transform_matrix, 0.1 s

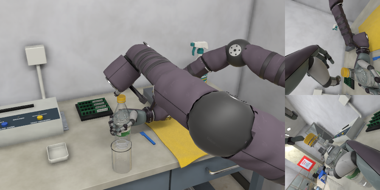R 744 -47 112, 6 100 0, 100 -6 1, 6, tips 16 21 142, 20 47 137, 4 37 135, -12 45 135, -28 61 120. L 736 -97 250, 56 -36 -75, 17 93 -32, 27, tips 15 -12 139, 15 -72 140, 6 -35 80, -9 -32 70, -23 -32 62. Camera 330 684 682, 34 -82 -46, -92 -39 0
right matrix: -0.007 0.998 0.062 0.744 0.005 -0.062 0.998 -0.047 1.000 0.007 -0.005 0.112; gripper: 0.006; thumb: 0.016 0.021 0.142; index: 0.020 0.047 0.137; middle: 0.004 0.037 0.135; ring: -0.012 0.045 0.135; little: -0.028 0.061 0.120
left matrix: -0.814 0.169 0.556 0.736 -0.051 0.932 -0.358 -0.097 -0.579 -0.319 -0.750 0.250; gripper: 0.027; thumb: 0.015 -0.012 0.139; index: 0.015 -0.072 0.140; middle: 0.006 -0.035 0.080; ring: -0.009 -0.032 0.070; little: -0.023 -0.032 0.062

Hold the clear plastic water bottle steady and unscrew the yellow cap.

right matrix: -0.006 0.998 0.063 0.744 0.002 -0.063 0.998 -0.047 1.000 0.006 -0.001 0.111; gripper: 0.000; thumb: 0.015 0.035 0.141; index: 0.019 0.036 0.133; middle: 0.005 0.037 0.135; ring: -0.012 0.044 0.135; little: -0.028 0.060 0.120
left matrix: -0.607 0.579 0.545 0.738 0.275 0.796 -0.539 -0.094 -0.746 -0.177 -0.642 0.241; thumb: 0.015 -0.011 0.139; ring: -0.009 -0.032 0.069
